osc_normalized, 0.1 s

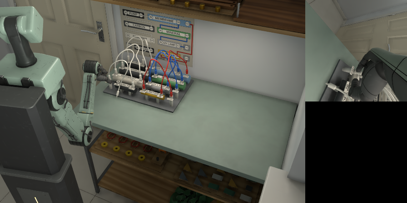R 655 -9 112, 45 -48 -75, 60 79 -15, 12, tips 22 34 128, 23 79 131, 8 52 90, -13 48 80. Base. Camera -783 -624 1249, 74 18 -65, 21 -98 -4

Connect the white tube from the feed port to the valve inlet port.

[-0.024, -0.024, -0.017, 0.028, -0.049, 0.093, 0.79, 0.000, 0.000, 0.000, 0.000, 0.000, 0.000, 0.000, 0.000, 0.000, 0.000, 0.000, 0.000, 0.000, 0.000, 0.000]
